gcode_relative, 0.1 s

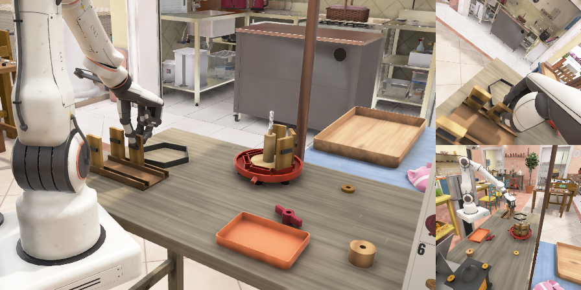R 407 349 106, 0 0 -100, 94 35 0, 7, tips 22 51 177, 34 80 178, 10 78 178, -14 57 86, -30 57 77. Base. Camera -152 -791 589, 56 74 -37, 80 -59 2

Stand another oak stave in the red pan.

G91 G1 X0.4 Y-0.1 Z3.1 A0.0 B0.0 C0.0 S0.0
